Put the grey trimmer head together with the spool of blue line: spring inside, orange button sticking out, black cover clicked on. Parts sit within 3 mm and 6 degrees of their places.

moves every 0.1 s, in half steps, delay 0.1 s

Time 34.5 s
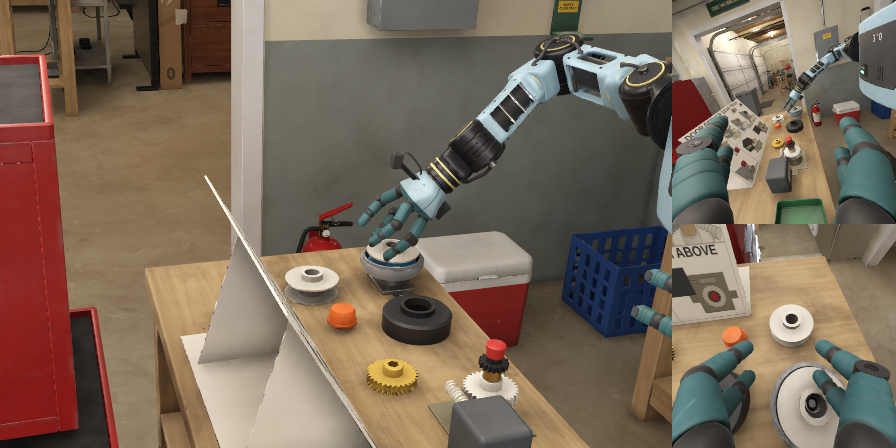C523 R528652586431571487482500598063t519461631i519540631m481540631r481460631e614591652 L599600441460507591589527537112t519566631i519434631m481434631r481566631e692569413

R443512379501508496500t500505499i500493499m500493499r500507499
R450518392501508496500t500501500i500499500m500499500r500500499
R460526411t500504499i500494499m500494499r500506499
R474528441501504498500t500499500i500501500m500501500r500499500
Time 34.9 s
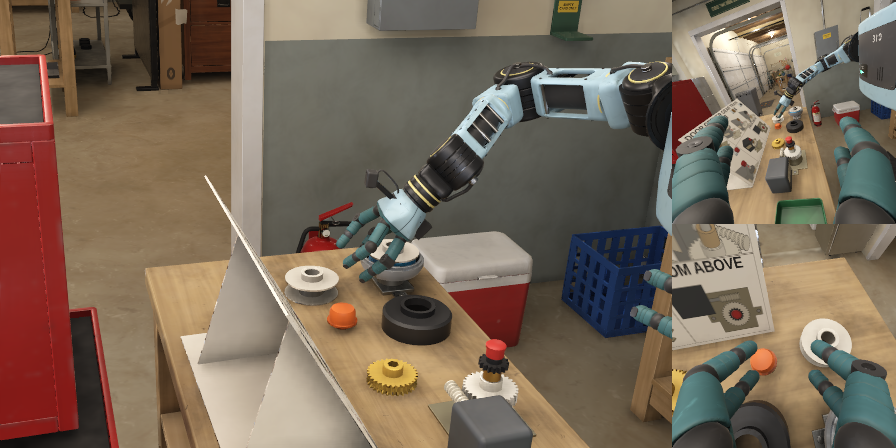C523 R518654568433574490486500599053t519465631i519535631m481535631r481465631e595601640 L598600441460507591589527537112t519566631i519434631m481434631r481566631e693569413

R486528467
R495522486
hold
R502506501
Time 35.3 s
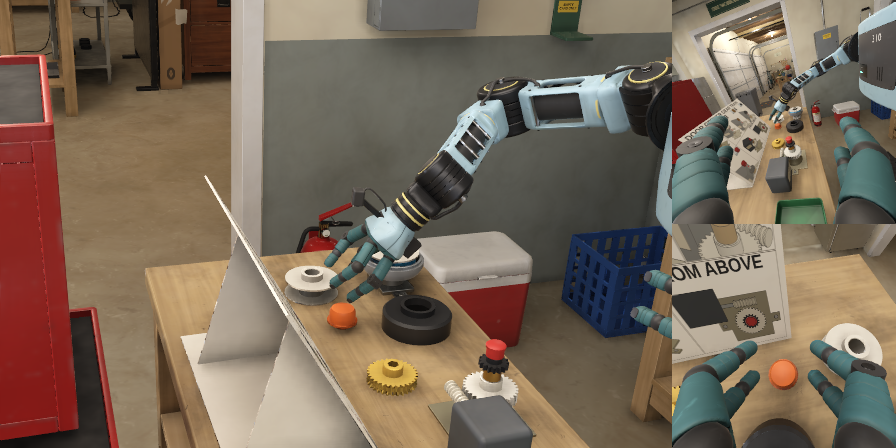C523 R515657560434575492488500599054t519465631i519535631m481535631r481464631e589605633 L598600440460507591589527537112t519566631i519434631m481434631r481566631e693569413

hold
hold
R501508502
R499516502
R498530501
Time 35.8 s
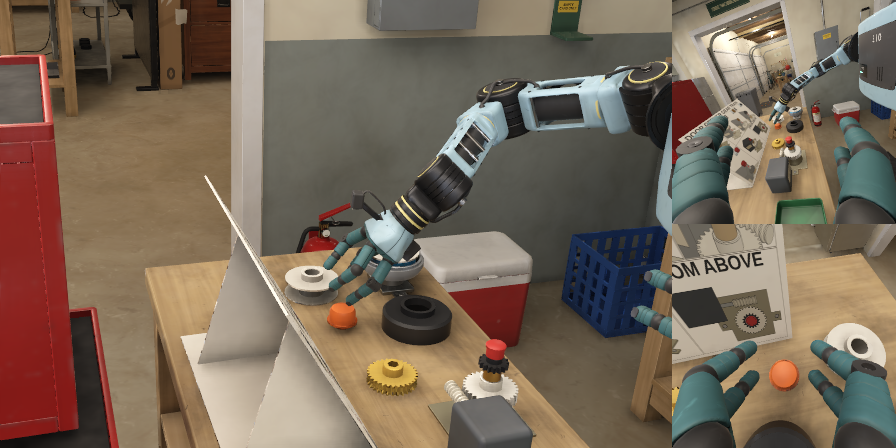C523 R514658560434574492488500599055t519465631i519535631m481535631r481464631e589606633 L599600441460507591589527537112t519566631i519434631m481434631r481566631e693569413

R496542501
R496548501
R498546501
R499536502
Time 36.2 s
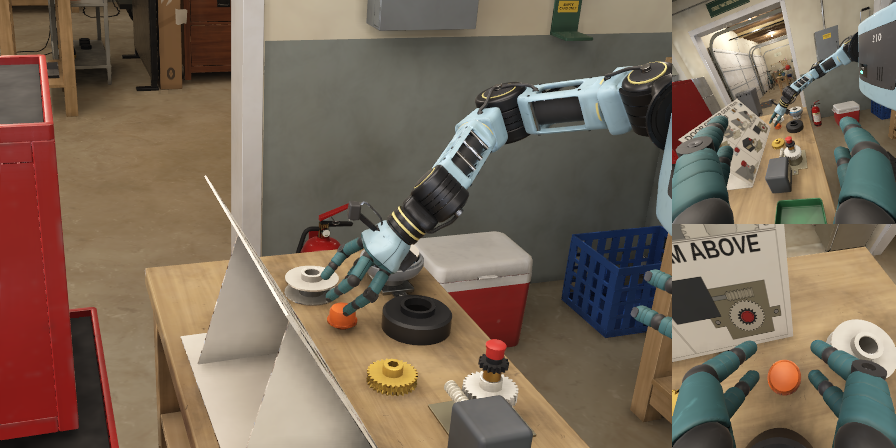C523 R513664560434574492488500599055t519465631i519535631m481536631r481464631e589608631 L599600441460507591589527537112t519566631i519434631m481434631r481566631e693569413

R501526502
hold
hold
hold
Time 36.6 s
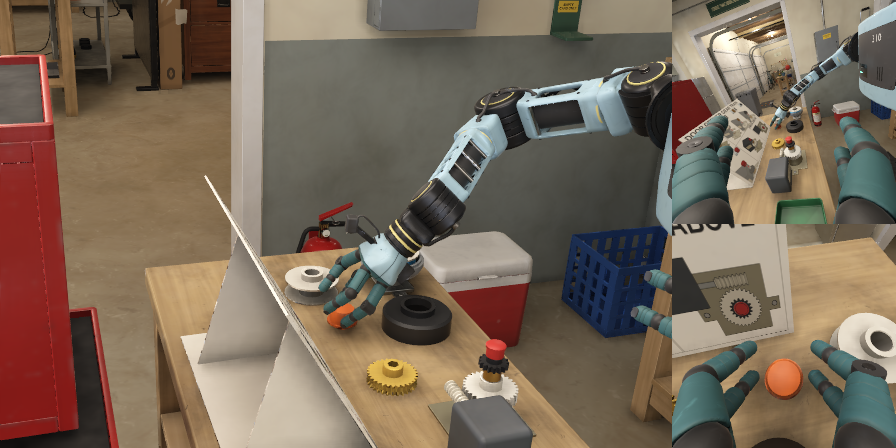C523 R513669560434574492488500599055t519465631i519535631m481536631r481464631e589610630 L599600441460507591589527537112t519566631i519434631m481434631r481566631e693569413

Rt500506500i500494500m500494500r500506500
Rt500512500i500488500m500488500r500512500
Rr500512500
Rt500503499i500495499m500495499r500505499
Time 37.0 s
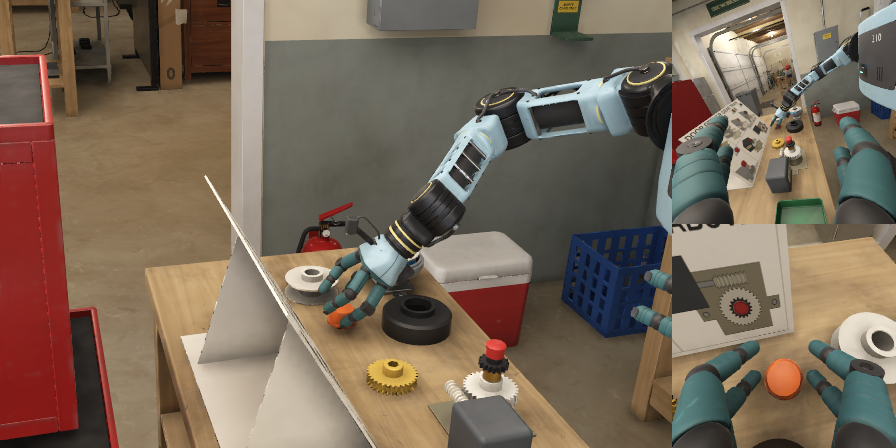C523 R513669560434574492488500599046t519470631i519531631m481531631r481468631e589610630 L599600441460507591589527537112t519566631i519434631m481434631r481566631e693569413

Rt500505499i500491498m500491498r500509498
Rt500507498i500488496m500486496r500513496
Ri500489497r500513497
Rt500504499
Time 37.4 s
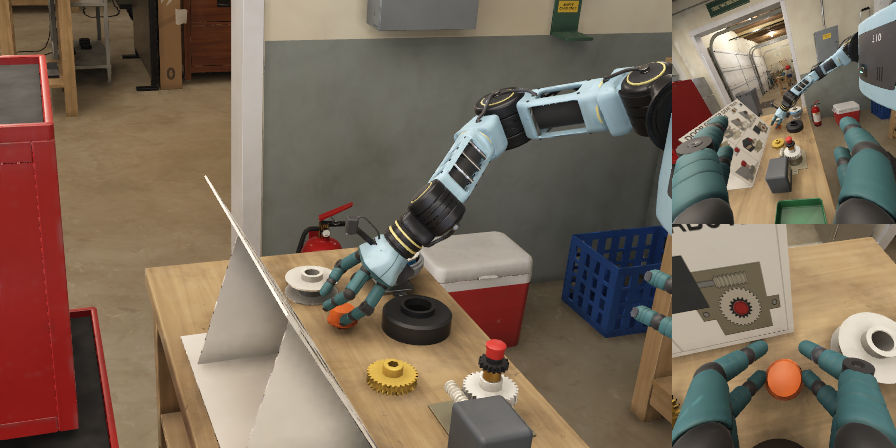C523 R513669560434574492488500599027t519478630i519521629m481526631r481473631e589610630 L599600441460507591589527537112t519566631i519434631m481434631r481566631e693569413

hold
Rt500495502i500509503m500498500r500503500
Rm500497501r500504501
hold
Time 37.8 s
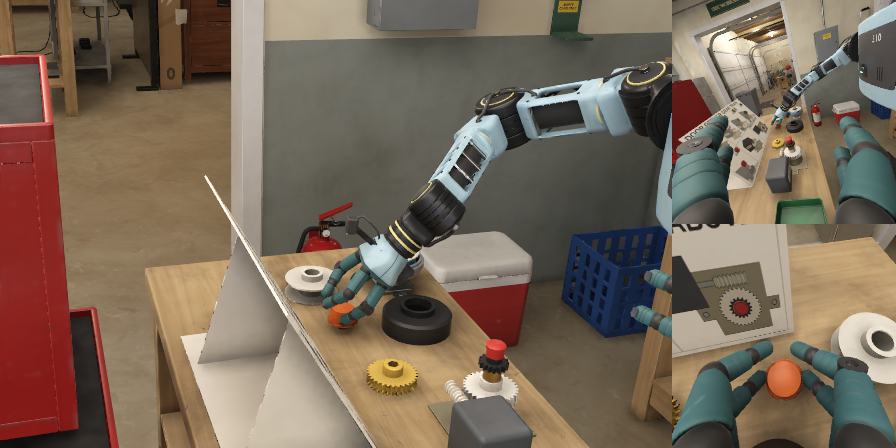C523 R513669560434574492488500599018t519481629i519515628m481526631r481473631e589610630 L599600441460507591589527537112t519566631i519434631m481434631r481566631e693569413

Rm500495500r500506500
Rr500506500
Rm500494499r500507499
R503500503m500493499
R503492503r500508498
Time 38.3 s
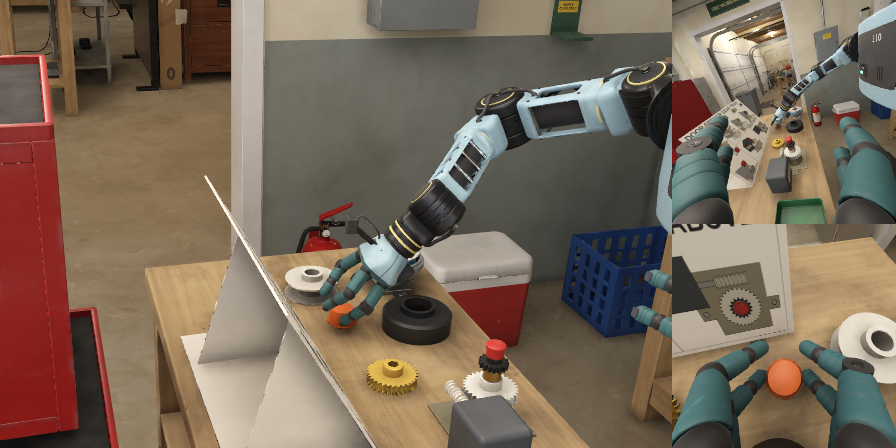C523 R513669560434574492488500599030t519477631i519523631m481527632r481473632e589610630 L599600441460507591589527537112t519566631i519434631m481434631r481566631e693569413

R505482503m500492498
R509460513500502500500m500491498r500509498
R514440524r500509498
R523420545500504500500m500490498r500510498
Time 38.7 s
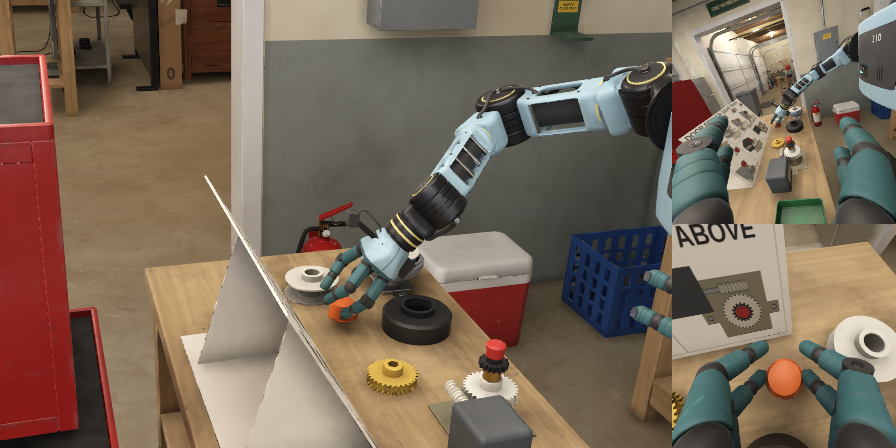C523 R513665560434574492488500599031t519477631i519523631m481527632r481474632e589609631 L598600441460507591589527537112t519566631i519434631m481434631r481566631e693569413

R530410566500506500500r500510497
R540410583500508500500m500489497r500511497
R548416593500510500500m500488497
R554430601500510500500r500511497
